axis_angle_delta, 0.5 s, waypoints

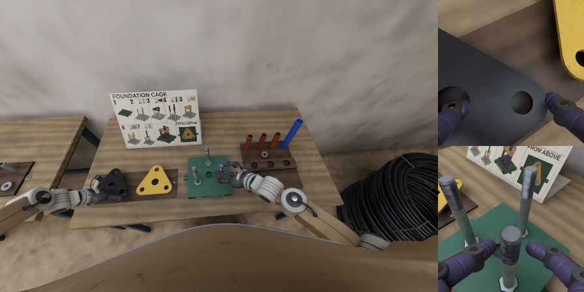R 372 -42 142, 61 57 -55, 68 -73 -1, 30, tips 0 -23 146, 0 23 147. L 356 433 22, 38 -36 -85, -50 -86 14, 63, tips 0 41 146, 0 -38 146. Base. Head -5 57. Camera 84 -3 774, 54 -5 -84, -9 -100 0

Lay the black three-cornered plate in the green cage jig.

right position: -2.4 -3.0 4.0; rotation: -0.15 0.10 -0.98 0.5; gripper: 3.5; thumb: 0.0 -0.5 0.0; index: 0.0 0.5 0.0
left position: 0.0 -0.9 3.8; rotation: 0.68 -0.73 0.05 0.4; gripper: 4.8; thumb: 0.0 -2.3 -0.5; index: 0.0 3.3 -0.9
base: 0.0 0.0 0.0
head: 0.0 -0.1
